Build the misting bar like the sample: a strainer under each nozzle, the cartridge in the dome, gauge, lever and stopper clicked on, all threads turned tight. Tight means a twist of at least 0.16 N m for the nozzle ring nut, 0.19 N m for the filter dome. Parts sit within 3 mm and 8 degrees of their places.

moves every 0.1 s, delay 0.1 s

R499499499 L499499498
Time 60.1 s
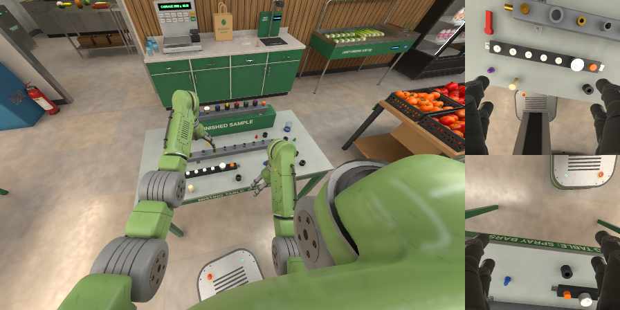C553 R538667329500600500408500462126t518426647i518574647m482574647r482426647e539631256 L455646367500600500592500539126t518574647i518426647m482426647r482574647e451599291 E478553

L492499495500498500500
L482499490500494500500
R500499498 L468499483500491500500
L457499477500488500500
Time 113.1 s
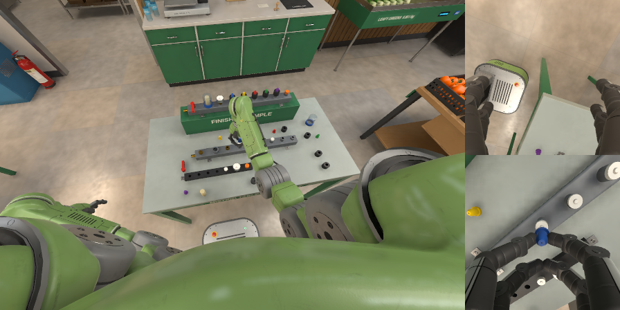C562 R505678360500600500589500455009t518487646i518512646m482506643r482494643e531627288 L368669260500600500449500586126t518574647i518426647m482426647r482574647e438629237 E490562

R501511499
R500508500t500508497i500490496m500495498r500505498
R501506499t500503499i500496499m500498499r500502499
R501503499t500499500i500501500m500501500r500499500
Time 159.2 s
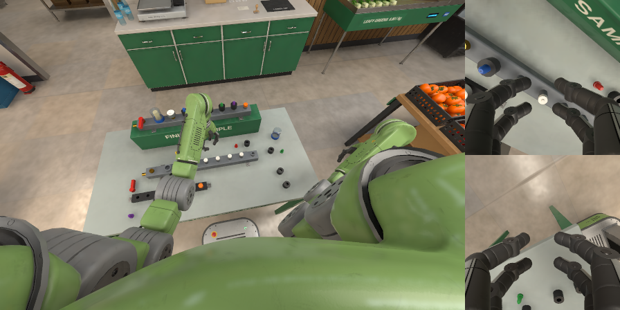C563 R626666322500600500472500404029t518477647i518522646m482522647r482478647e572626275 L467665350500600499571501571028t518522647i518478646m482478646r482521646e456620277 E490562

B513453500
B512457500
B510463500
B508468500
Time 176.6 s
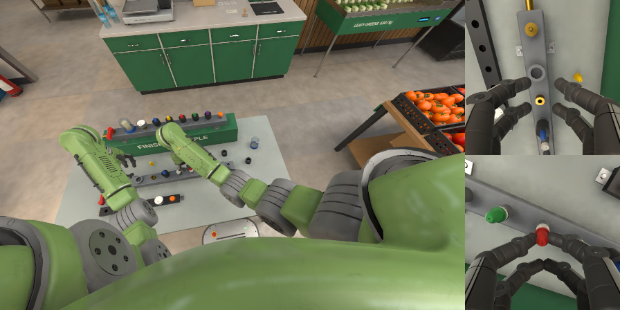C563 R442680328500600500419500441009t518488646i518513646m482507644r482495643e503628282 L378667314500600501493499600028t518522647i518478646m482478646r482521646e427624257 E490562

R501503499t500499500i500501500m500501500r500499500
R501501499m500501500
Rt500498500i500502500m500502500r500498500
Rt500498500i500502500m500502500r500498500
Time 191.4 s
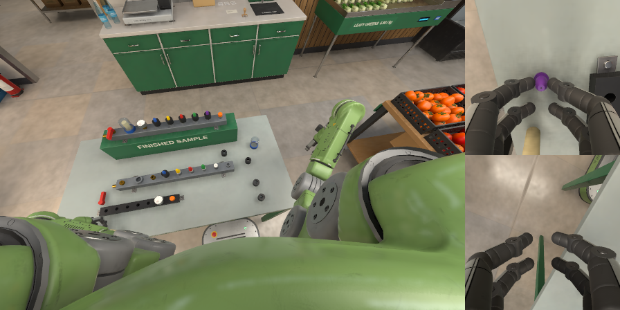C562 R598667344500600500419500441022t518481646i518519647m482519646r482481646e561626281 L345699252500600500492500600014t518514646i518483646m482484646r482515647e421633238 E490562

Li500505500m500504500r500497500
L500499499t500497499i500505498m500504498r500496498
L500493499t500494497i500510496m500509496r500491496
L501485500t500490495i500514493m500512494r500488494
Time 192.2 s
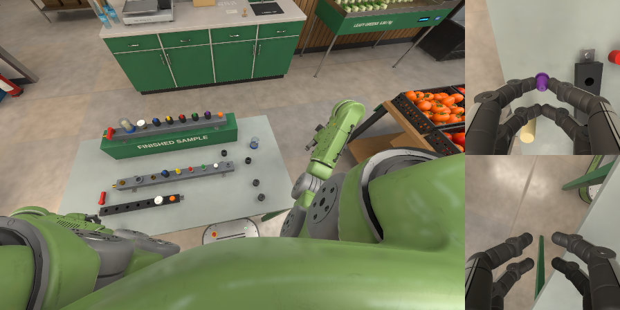C562 R598667344500600500419500441022t518481646i518519647m482519646r482481646e561626281 L347686255500600500492500600009t518512646i518487646m482493643r482505643e422631239 E490562

L521469536
L524476540
L526482542
L527486542
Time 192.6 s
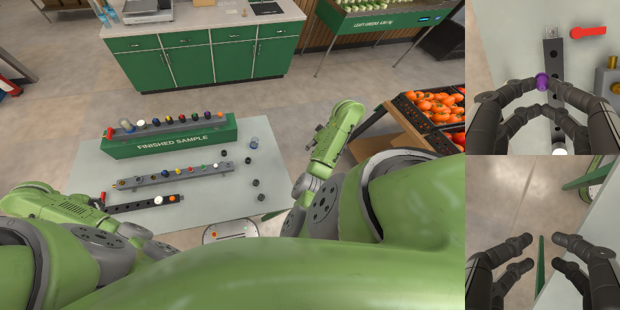C562 R598667344500600500419500441022t518481646i518519647m482519646r482481646e561626281 L356674272499600500492500600009t518512646i518487646m482493643r482505644e425628242 E490562

L528489542
L530492542
L532494541
L533496539
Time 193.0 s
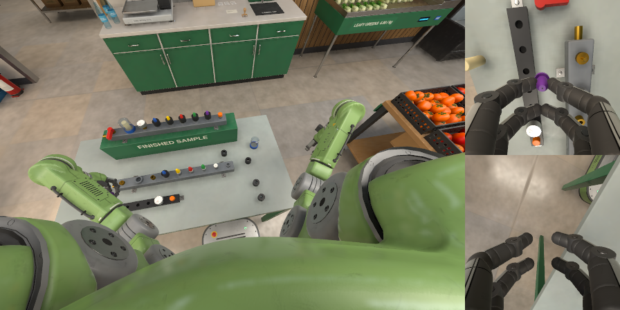C562 R598667344500600500419500441022t518481646i518519647m482519646r482481646e561626280 L369669291500600499492501600009t518512646i518487646m482493643r482505644e428627246 E490562

L534497537
L535498535
L538499533
L541500531
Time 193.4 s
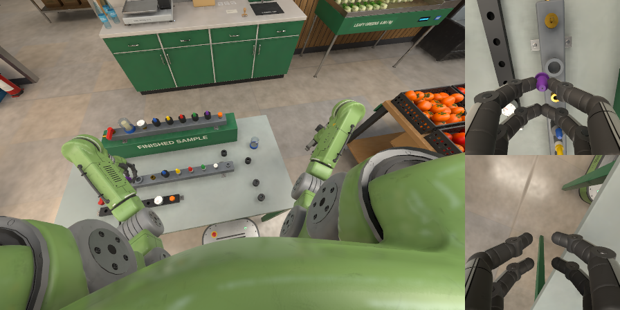C562 R598667344500600500419500441022t518481646i518519647m482519646r482481646e561626280 L386669309500600499492501600009t518512646i518487646m482493643r482505644e432627252 E490562

L543500528
L544499525
L546499522
L548499519
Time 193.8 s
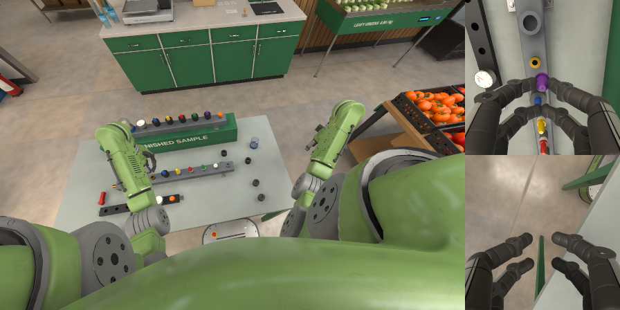C563 R598667344500600500419500441022t518481646i518519647m482519646r482481646e561626280 L406669321499600499492500600009t518512646i518487646m482493643r482505644e437628255 E490562

L550499516
L550500513
L551500510
L551499507
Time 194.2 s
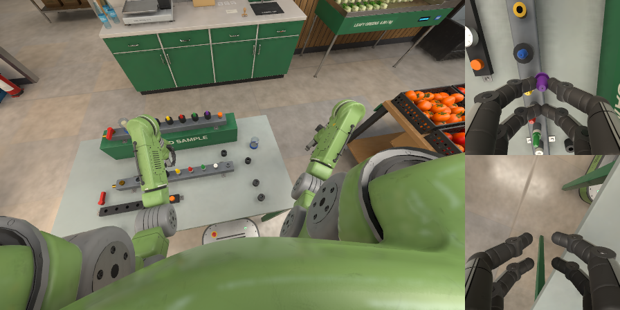C563 R598667344500600500419500441022t518481646i518519647m482519646r482481646e561626280 L428668328499600500492500600009t518512646i518487646m482493643r482505644e443629256 E490562

Re500501501 L552500505e512496501
L552500503e512496502
L552499501e512500504
L551499500e513501505
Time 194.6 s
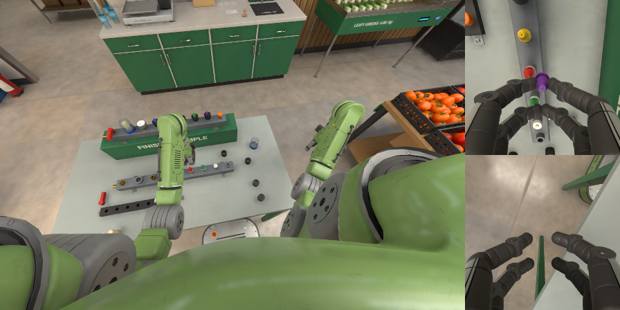C562 R598667344500600500419500441022t518481646i518519647m482519646r482481646e561627280 L448669330499600500492500600009t518512646i518487646m482493643r482505644e447629256 E490562

L551499500
L549500499
L543502498
L535504498
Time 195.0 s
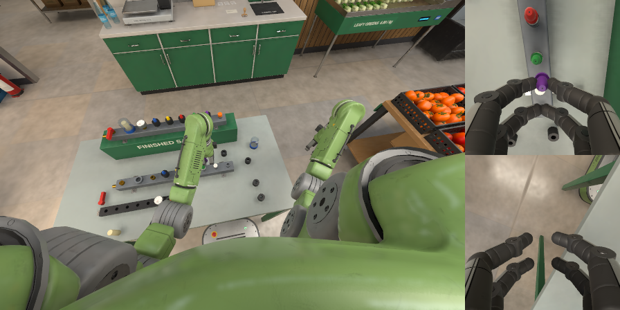C563 R597667344500600500419500441022t518481646i518519647m482519646r482481646e561627280 L473669331499600500492500600009t518512646i518487646m482493643r482505644e454629259 E490562

L523507498
L511509498
L503506499
hold
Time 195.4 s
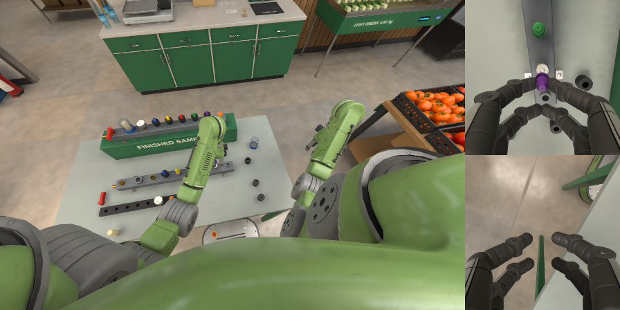C563 R597667344500600500419500441022t518481646i518519647m482519646r482481646e561627280 L480672330500600500492500600009t518512646i518487646m482493643r482505644e456631260 E490562

hold
L499499499
L499500499
L499506499
L498513500
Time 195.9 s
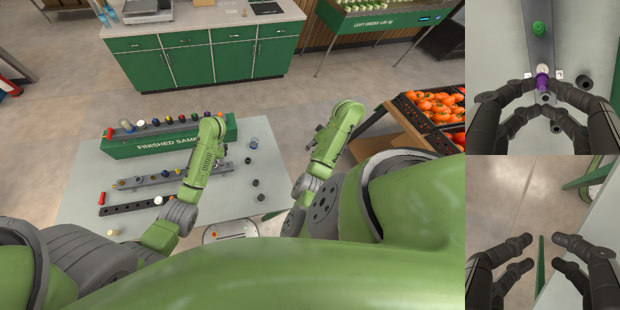C563 R597667344500600500419500441022t518481646i518519647m482519646r482481646e561627280 L480673331500600500492500600009t518512646i518487646m482493643r482505644e456631260 E490562

L498515499
L498514499
L499511499
L500508498t500492497i500510497m500505498r500495498
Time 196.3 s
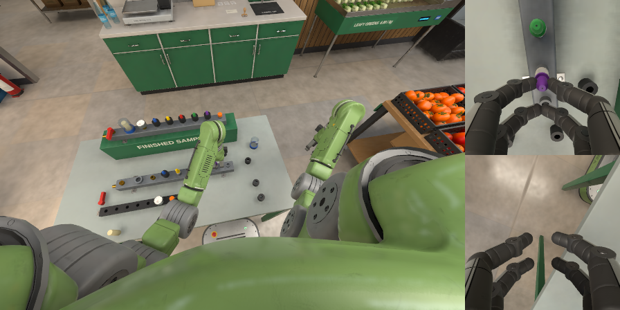C563 R597667344500600500419500441022t518481646i518519647m482519646r482481646e561627280 L479679331500600500492500600009t518512646i518487646m482493643r482505644e456633259 E490562

L499505499t500497499i500504499m500502499r500498499
L499503499t500501500i500499500m500499500r500501500
L499501499t500502500m500499500r500501500
Lt500502500i500499500m500498500r500502500
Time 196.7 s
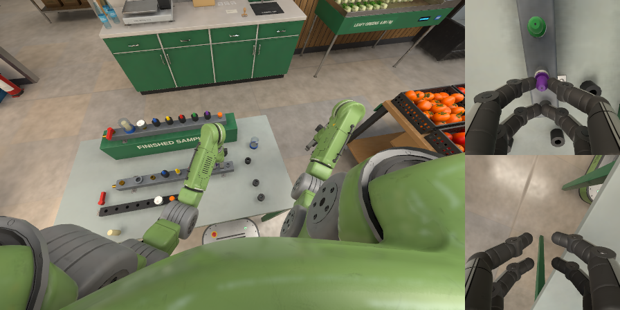C563 R597667344500600500419500441022t518481646i518519647m482519646r482481646e561627280 L479682331500600500492500600012t518513646i518485646m482492644r482506644e455634259 E490562

Lt500502500i500498500m500498500r500502500
Lt500504500i500495500m500495501r500507501
Lt500504500m500493502r500509502
Lt500504500i500498500m500493502r500509502
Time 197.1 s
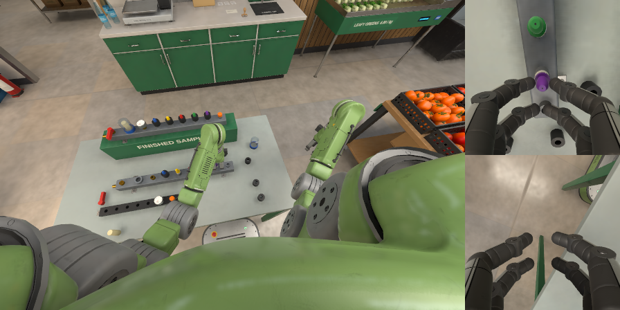C563 R597667344500600500419500441022t518481646i518519647m482519646r482481646e561627280 L479682331500600500492500600018t518516646i518482646m482489644r482510644e455634259 E490562

Lm500494502r500507502
L499496499m500496501
L499491499m500497501
L499487499r500502500
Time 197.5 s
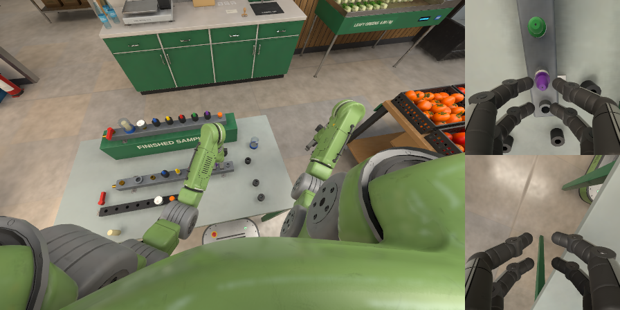C563 R597667344500600500419500441022t518481646i518519647m482519646r482481646e561627280 L479681331500600500492500600022t518519646i518481646m482482646r482518647e455634259 E490562

L501485499t500502500i500497500m500496500r500504500
L512484502500492500500t500505500i500495500m500495500r500505500
L526486507500483500500
L538491512500474500500r500503500
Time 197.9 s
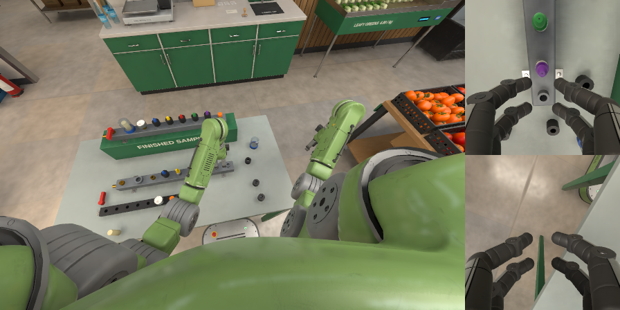C562 R598667344500600500419500441022t518481646i518519647m482519646r482481646e561627281 L485674333500600500480500598030t518523646i518477646m482477646r482523647e459631263 E490562

L544496514500467500500
L547500515500464500500
L548503514500463499500
L545510513501463499500
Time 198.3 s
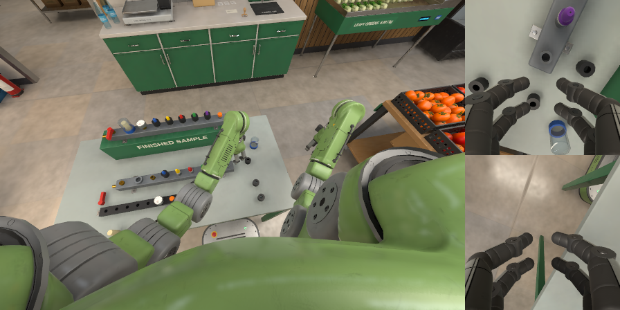C563 R597667344500600500419500441022t518481646i518519647m482519646r482481646e561627280 L502673339499600500439500579032t518524646i518476646m482476646r482524647e466629271 E490562

L540517511501463499500
L528523508501464499500
L516525504501467499500
L507521501501477499500
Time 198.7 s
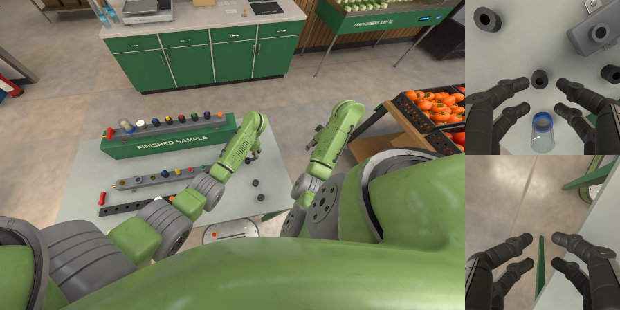C563 R597667344500600500419500441022t518481646i518519647m482519646r482481646e560627280 L518682343499600499407499536032t518524646i518476646m482476646r482524647e476625278 E490562

L502515500501487499500
L499508499
L499502499501499499500
hold
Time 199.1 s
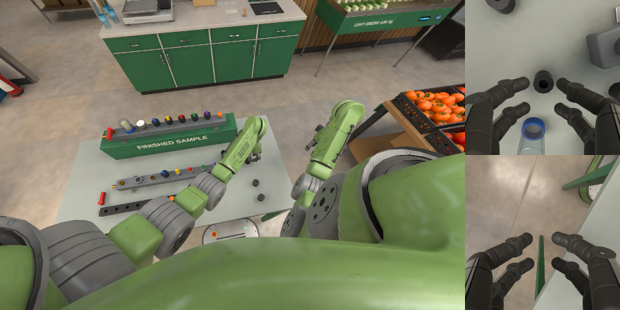C563 R597667344500600500419500441022t518481646i518519647m482519646r482481646e560627280 L519688344500600500402500519032t518524646i518476646m482476646r482524647e477625279 E490562

L499499499
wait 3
L498499499
hold
hold
